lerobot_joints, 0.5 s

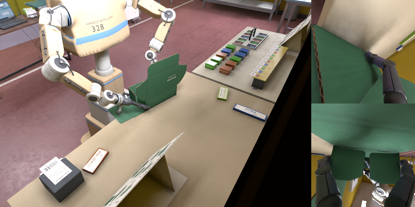R joints 63 36 -117 78 3 22 -37, 409 -98 29, 17 83 -53, -99 16 -6, 126, tips 0 -85 140, 0 96 133. L joints 72 18 -123 95 -22 -59 5, 467 129 23, 70 -9 -71, 56 68 46, 10, tips 0 13 146, 0 -13 144. Torso joints 607. Base. Camera 1100 -811 831, -48 60 -64, 79 62 -1
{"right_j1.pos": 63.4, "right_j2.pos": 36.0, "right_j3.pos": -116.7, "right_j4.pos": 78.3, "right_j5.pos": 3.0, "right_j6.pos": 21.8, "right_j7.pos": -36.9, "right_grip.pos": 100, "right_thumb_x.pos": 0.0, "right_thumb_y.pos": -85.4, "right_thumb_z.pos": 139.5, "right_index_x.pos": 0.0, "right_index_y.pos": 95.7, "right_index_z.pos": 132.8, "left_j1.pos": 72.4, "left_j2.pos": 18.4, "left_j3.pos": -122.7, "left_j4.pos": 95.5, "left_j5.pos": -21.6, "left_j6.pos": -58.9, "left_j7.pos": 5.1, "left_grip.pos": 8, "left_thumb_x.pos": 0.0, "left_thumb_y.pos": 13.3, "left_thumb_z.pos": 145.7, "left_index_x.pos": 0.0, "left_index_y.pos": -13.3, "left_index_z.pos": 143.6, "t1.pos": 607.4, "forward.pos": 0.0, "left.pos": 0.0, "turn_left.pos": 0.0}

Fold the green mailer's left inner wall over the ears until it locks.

{"right_j1.pos": 64.6, "right_j2.pos": 47.1, "right_j3.pos": -116.9, "right_j4.pos": 88.9, "right_j5.pos": 2.8, "right_j6.pos": 17.3, "right_j7.pos": -37.1, "right_grip.pos": 100, "right_thumb_x.pos": 0.0, "right_thumb_y.pos": -101.0, "right_thumb_z.pos": 126.7, "right_index_x.pos": 0.0, "right_index_y.pos": 102.3, "right_index_z.pos": 128.8, "left_j1.pos": 72.6, "left_j2.pos": 17.6, "left_j3.pos": -125.7, "left_j4.pos": 95.7, "left_j5.pos": -17.6, "left_j6.pos": -60.6, "left_j7.pos": 4.2, "left_grip.pos": 0, "left_thumb_x.pos": 0.0, "left_thumb_y.pos": 4.7, "left_thumb_z.pos": 142.6, "left_index_x.pos": 0.0, "left_index_y.pos": -9.8, "left_index_z.pos": 142.7, "t1.pos": 607.0, "forward.pos": 0.0, "left.pos": 0.0, "turn_left.pos": 0.0}
